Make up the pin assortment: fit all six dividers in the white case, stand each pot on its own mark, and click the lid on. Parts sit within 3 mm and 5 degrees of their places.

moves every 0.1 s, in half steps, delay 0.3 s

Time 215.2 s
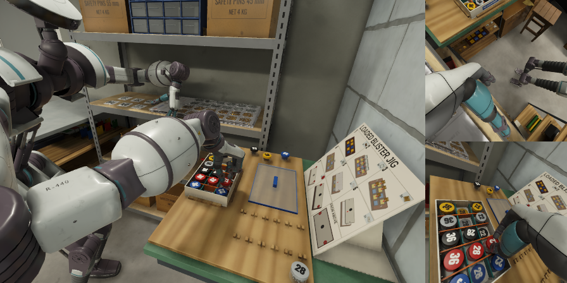C526 R517610399498600503590501544004t521540653i524574655m509555583e434557287 L430592517426567513448433553119t521514652i530370654m506370654e373559598

hold
Rm500499501
Rt501502499i500498499m500500502
Rt501500500i499502500m500499506
Rt500498500i499505500m500500506
Rm500501505
Rm500500503
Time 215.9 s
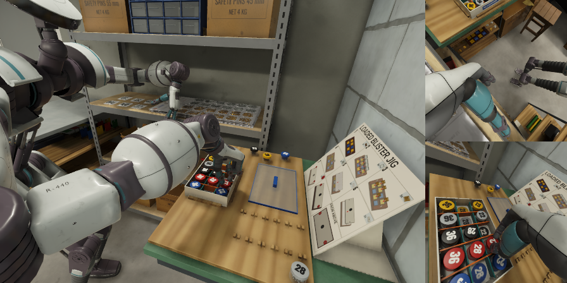C526 R517612399498600503590500544004t521540653i524574655m509555584e434557287 L430592517426567513448433553119t521514652i530370654m506370654e373559598

Rm500500503
hold
Rm500500502
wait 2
R500498500
R502492501
R504474504
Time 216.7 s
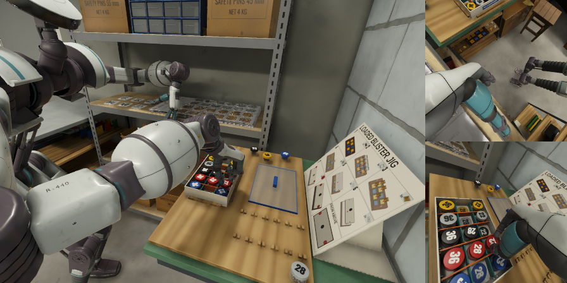C526 R517612399498600503590500544008t521538653i523578655m509554593e434557287 L430592517426567513448433553119t521514652i530370654m506370654e373559598

R512456513
R536454536
R564464561e562490560
R581484579e574496580
R589494582500500500500e574500589
